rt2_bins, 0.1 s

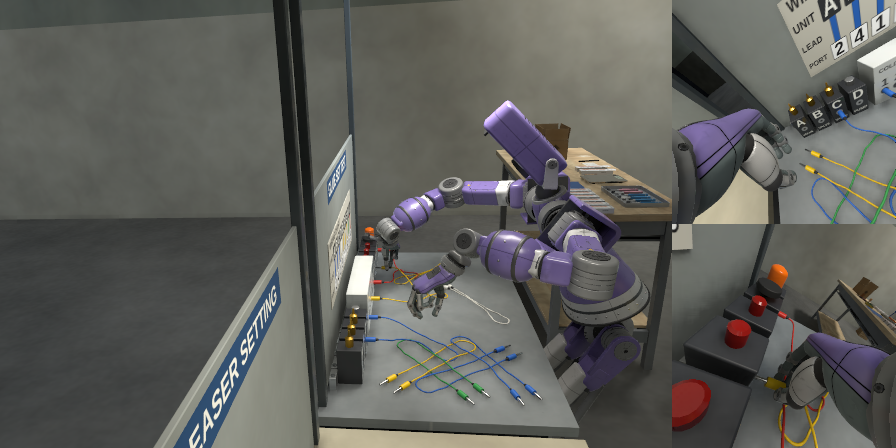R 588 -335 60, 7 0 -100, -17 -99 -1, 8, tips 15 35 124, 24 58 126, 6 58 125, -10 42 56. L 461 352 224, 1 0 -100, -98 -17 -1, 26, tips 15 -26 124, 23 -67 126, 6 -67 125, -10 -41 66. Base. Camera 519 1601 899, 13 -94 -32, -99 -12 -5

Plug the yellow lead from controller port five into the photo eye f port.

0 130 128 128 128 128 128 255 128 128 128 128 128 128 128 128 128 128 128 128 128 128 128 128 128 128 186 128 128 128 128 128 128 128 128 128 128 128 128 128 128 128
